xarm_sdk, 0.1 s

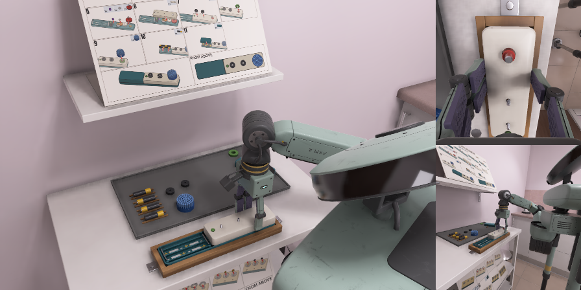R 476 -130 913, 0 0 -100, -94 34 0, 57. Base. Camera 38 475 1611, 56 -62 -55, -73 -68 1
arm.set_servo_cartesian([476.4, -129.7, 913.4, -179.8, 0.0, -109.8])
arm.set_gripper_position(404)
base.move(0.0, 0.0, 0.0)

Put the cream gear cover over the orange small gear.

arm.set_servo_cartesian([476.4, -129.7, 911.4, -179.8, 0.0, -109.8])
arm.set_gripper_position(476)
